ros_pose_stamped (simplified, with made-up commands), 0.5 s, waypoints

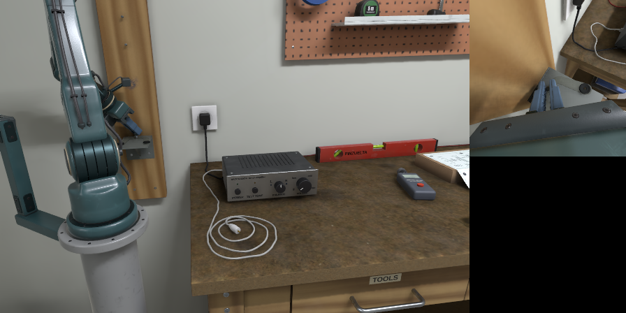R 332 221 1007, 63 -13 -76, -21 -98 0, 9. Camera -396 -538 1271, 82 46 -34, 48 -88 -3
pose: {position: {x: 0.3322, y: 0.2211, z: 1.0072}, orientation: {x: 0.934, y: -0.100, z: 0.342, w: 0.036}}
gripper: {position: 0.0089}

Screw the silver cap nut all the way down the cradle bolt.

pose: {position: {x: 0.3322, y: 0.2215, z: 1.0068}, orientation: {x: 0.935, y: 0.087, z: 0.342, w: -0.033}}
gripper: {position: 0.0189}
